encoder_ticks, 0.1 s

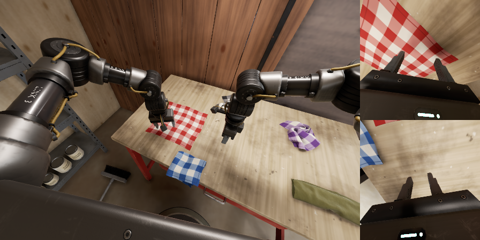R joints 96 17 -110 101 -71 2 96, 500 -129 907, 0 0 -100, 98 -22 0, 39. L joints 94 24 -116 102 -60 -11 -1, 541 171 872, 19 -5 -98, -20 97 -9, 77. Torso joints 755. Base. Camera 125 14 1446, 63 12 -77, 18 -98 0
3138,2242,796,3201,1240,2069,3144,39,3119,2321,724,3212,1370,1919,2034,77,755,0,0,2048

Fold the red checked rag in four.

3131,2203,800,3141,1238,2084,3136,39,3115,2320,739,3163,1352,1955,2092,72,755,0,0,2048
